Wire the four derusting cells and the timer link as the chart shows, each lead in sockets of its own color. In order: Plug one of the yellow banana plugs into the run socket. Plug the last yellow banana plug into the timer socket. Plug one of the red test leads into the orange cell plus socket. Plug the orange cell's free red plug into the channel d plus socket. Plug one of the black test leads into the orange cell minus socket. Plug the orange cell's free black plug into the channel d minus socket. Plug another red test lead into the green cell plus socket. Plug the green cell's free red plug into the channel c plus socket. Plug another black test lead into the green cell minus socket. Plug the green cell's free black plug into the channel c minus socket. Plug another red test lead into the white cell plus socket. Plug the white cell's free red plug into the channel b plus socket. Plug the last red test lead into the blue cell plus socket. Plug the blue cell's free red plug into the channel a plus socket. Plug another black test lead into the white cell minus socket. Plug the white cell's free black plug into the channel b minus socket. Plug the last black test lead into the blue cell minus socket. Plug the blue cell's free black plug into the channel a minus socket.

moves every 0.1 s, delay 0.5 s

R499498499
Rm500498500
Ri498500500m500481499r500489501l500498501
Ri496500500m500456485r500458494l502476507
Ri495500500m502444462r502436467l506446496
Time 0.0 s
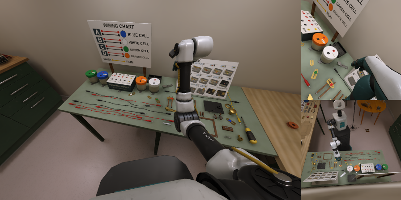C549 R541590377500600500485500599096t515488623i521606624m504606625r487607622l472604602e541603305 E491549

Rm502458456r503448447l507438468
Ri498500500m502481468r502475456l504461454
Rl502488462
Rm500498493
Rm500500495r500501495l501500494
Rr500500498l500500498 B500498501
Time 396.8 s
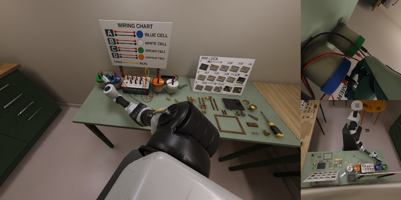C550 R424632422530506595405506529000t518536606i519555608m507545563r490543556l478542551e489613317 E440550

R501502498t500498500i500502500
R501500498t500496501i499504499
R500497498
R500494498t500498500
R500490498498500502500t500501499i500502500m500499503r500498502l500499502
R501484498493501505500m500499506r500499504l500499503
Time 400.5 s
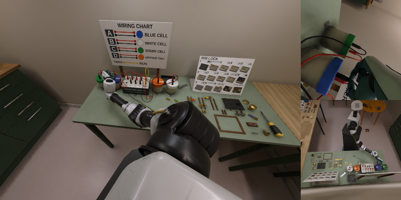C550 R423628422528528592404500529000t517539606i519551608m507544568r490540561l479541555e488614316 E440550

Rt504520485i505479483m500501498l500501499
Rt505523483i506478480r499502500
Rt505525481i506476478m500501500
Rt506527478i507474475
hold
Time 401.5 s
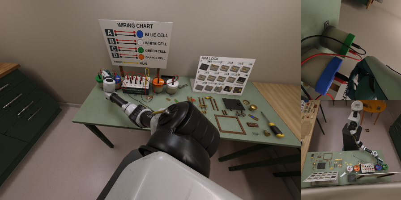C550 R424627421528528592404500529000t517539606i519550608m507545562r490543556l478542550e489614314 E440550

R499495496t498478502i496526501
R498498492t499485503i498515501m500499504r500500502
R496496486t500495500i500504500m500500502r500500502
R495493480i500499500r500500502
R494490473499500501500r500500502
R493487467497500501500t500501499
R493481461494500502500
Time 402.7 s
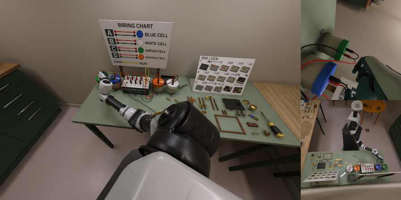C550 R420624412527530592404500528026t517518607i516575607m506543575r490541565l479539559e488617309 E440550

R551518470470488487500
R555520469470485482500
R556523470472482478500
R556524473472480476500
R556524476473478475500
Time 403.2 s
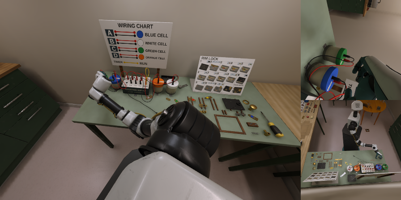C550 R426619396524554580404503527025t517519606i516575607m506543575r490541566l479539559e491621304 E440550

R555522478473477476500
R553520478473475479500
R551519479472474482500
R551517479471473486500
R551516480470472490500
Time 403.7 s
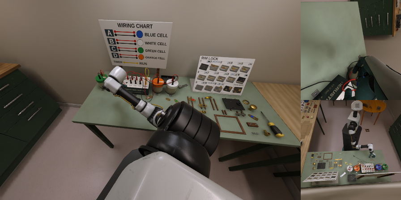C550 R450631381527579555407537493025t517519606i516575607m506543575r490541566l479539559e514619318 E440550

R548514481471474495500
R545512482472477499500
R540510484475481502500
R535508486477485503500
R529506489481490504500
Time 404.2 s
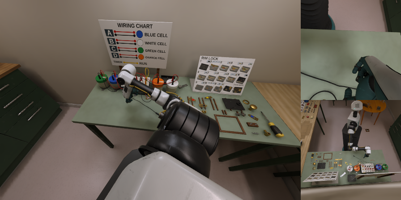C550 R475641369536588532437548439025t517519606i516575607m506543575r490541566l479539559e534607330 E440550

R523504491485493504500
R514501494491496503500
hold
hold
hold
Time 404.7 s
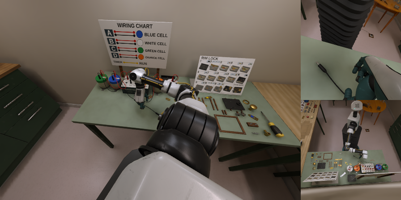C550 R495648360530595505468515406025t517519606i516575607m506543575r490541566l479539559e548594335 E440550

hold
hold
R500499500
R499500500
hold
hold
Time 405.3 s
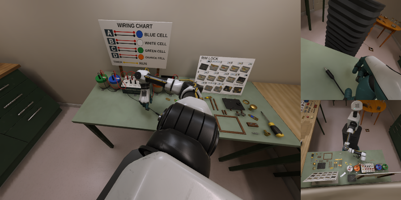C550 R501649357526596493475500403025t517519606i516575607m506543575r490541566l479539559e551590335 E440550

R500498499
hold
B500500499
B500500489
B500500473
B500500459
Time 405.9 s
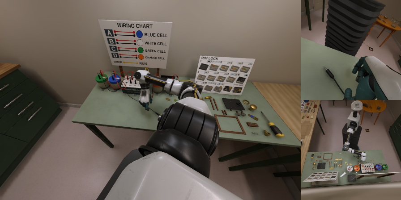C550 R501650357526596493475500403025t517519606i516575607m506543575r490541566l479539559e550591335 E440550

B500500457
B500500467
hold
hold
hold
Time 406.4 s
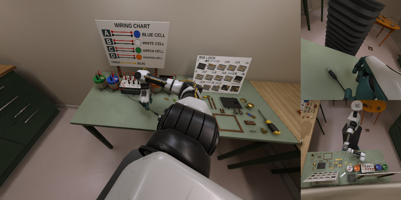C550 R501650357526596493475500403025t517519606i516575607m506543575r490541566l479539559e551591335 E440550

hold
hold
hold
R499506494500506500500t501506500i501495500
R497514490500511500500t501510500
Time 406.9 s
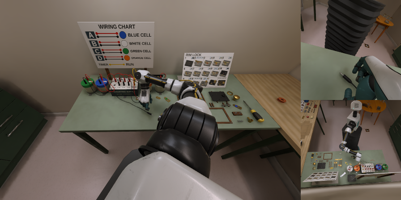C550 R501650357526596493475500403025t517519606i516575607m506543575r490541566l479539559e550591335 E440550

R496519488500515500500i501495500
R495520488500515500500i500495500
R495520488500515500500t500499500i500495500
R495519488500514500500
R497517492500510500500t500499500
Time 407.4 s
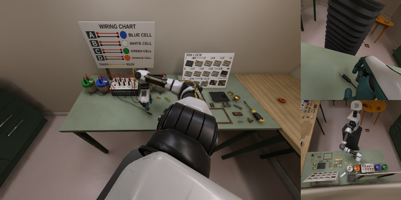C550 R501650357526596493473500404024t517520606i516574608m506543575r490541566l479539559e551591335 E440550

R498515496t500500499i501497499m500500499
R499511499t500506497i501493497m500500497r500500498l500500498
R499505499t500502499i500498499m501500500r500499500l500499500
R500501499t500500501i499502501m500500501l500500501
Rt500498502
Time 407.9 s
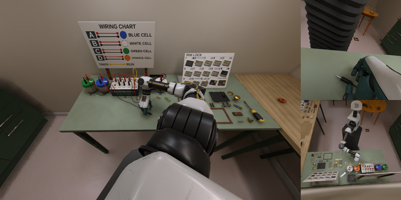C550 R499660351524596486450500413013t517527606i517566608m506543574r490541566l479539559e555592332 E440550

Rr500500501
hold
hold
Rt500505500i501495500
hold
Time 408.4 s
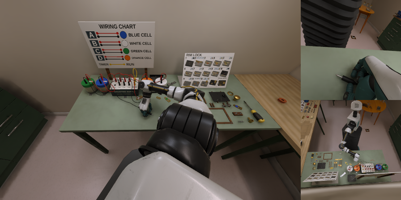C550 R498665350523596485447500415008t517530605i518563607m506543573r490540565l478539559e554596330 E440550

hold
Rt500502500i500495500
Ri500495500
Rt500497500i500495500
Rt500498500i500499500
Rt501505497i501495497m500500499r500500499l501500498
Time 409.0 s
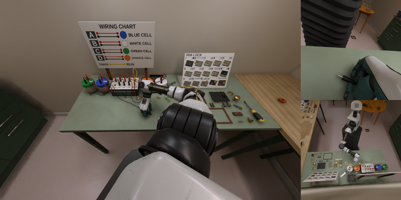C550 R498665350523596485447500415005t517533607i518561608m506543574r490540566l478539560e554596330 E440550

Rt501513494i502490493m500500497r500500497
Rt502518491i503485490l501500497
R499496499t502515492m500500497r500500497
R499493499t501515492i503485491m500500497r500500497l501500497
R500489499m500500497r500500497
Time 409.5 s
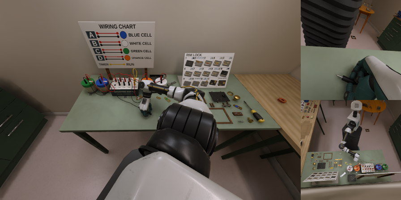C550 R498665350523596485447500415004t517532607i518557608m506543574r490540566l478539560e554596330 E440550

R500487499m500500497r500500497l500500498
R500486499m500500497r500500497l500500498
R499485500
R499488499i503484489m500500497r500501498l500501498
R499492499
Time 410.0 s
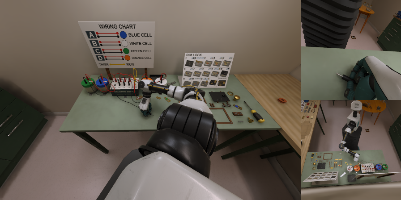C550 R498664350523596485447500415000t518536606i519556608m506543569r490540562l479539556e554595331 E440550

R500497499
Rm500501498r500501499l500501498
hold
R499498500
R494495503503500499500m500501500r499501499
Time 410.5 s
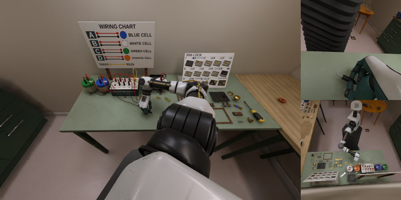C550 R498659350523596485447500415000t518536606i519556608m506543565r490540558l479540553e556589334 E440550

R488492507506499497500
R481489512510500495500
R475486517513502493500r500502499
R468482522518506492500
R463478525521510491500
R459475528525517491500
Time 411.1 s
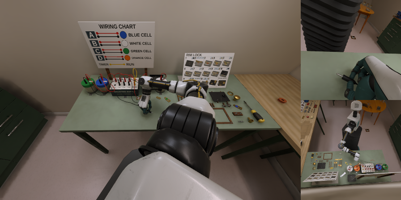C550 R497658351524596487447502415000t518536606i519556608m506545563r490541557l478541551e556588334 E440550

R456473529527523493500
R455471529529528496500
R457471528529531499500
R459471527528533503500
R461472526528534507500
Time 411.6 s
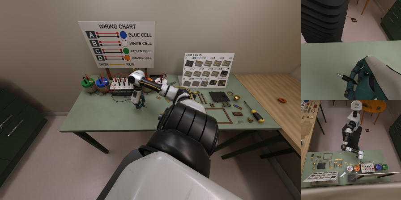C550 R484650362536593509442530424000t518536606i519556608m506545563r490543556l478541551e545600332 E440550

R463473526528533510500
R463473526529532512500
R462472526531529514500
R461471527533526514500
R460471528536521514500
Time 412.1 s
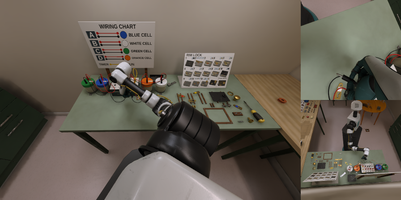C550 R465637377548583528418554479000t518536606i519556608m506545563r490543556l478541551e519613326 E440550

R458473528538515512500
R461481527538506506500
R465490527536497499500
R473500525531491493500
R480507522525487490500
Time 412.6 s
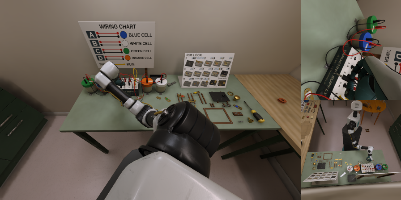C550 R447624391548577542415529543000t518536606i519556608m506545563r490543556l478541551e497616316 E440550

R487512517519487489500
R492512512514488490500
R496508506508492493500
hold
R500499500
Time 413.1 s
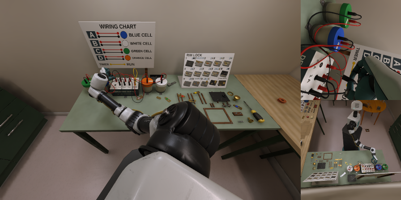C550 R431617405546546576415498553000t518536606i519556608m506545563r490543556l478541551e485617307 E440550

hold
hold
hold
hold
R501498498
